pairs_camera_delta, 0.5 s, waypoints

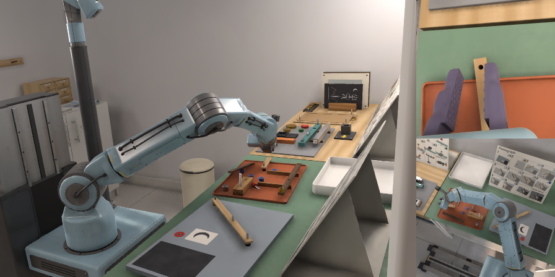R 242 38 1545, 28 41 87, 95 4 -32, 25. Base. Camera 559, -7 -96 -28

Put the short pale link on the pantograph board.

position x=+4 y=+37 z=+23 rotation rx=+0.5 ry=+0.3 rz=+0.0 | base forward=+0 left=+0 turn_left=+0.0
